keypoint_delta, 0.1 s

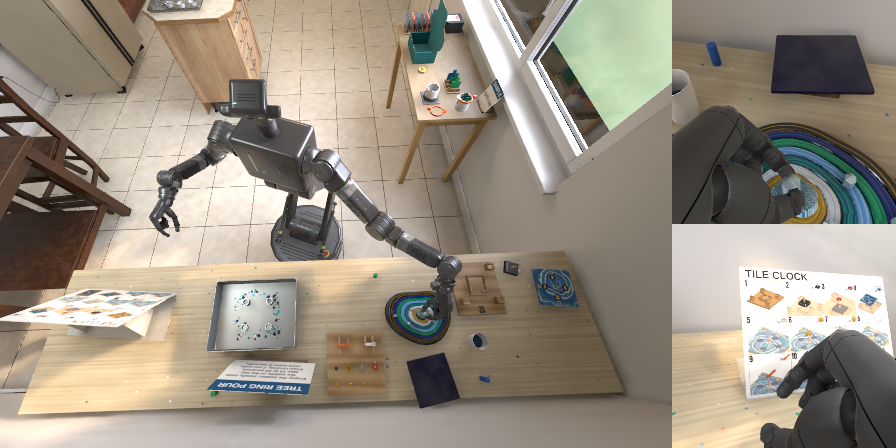R -710 978 415, 28 72 -63, -56 -41 -72, 14, tips 15 26 125, 15 67 125, 7 43 74, -10 40 66, -21 39 59. L 331 1075 98, -51 83 -22, -52 -9 85, 2, tips 16 -34 124, 16 -59 125, 6 -45 63, -10 -43 56, -22 -42 51. Base. Camera 1154, -2 91 41, 100 2 0

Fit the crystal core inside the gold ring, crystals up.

R500500500503502503498498496t500499500i500500500m500500500r500500500l500500500 L499502501504502494500501502t503485495i502513495m500500500r500500500l500500500 B500500500
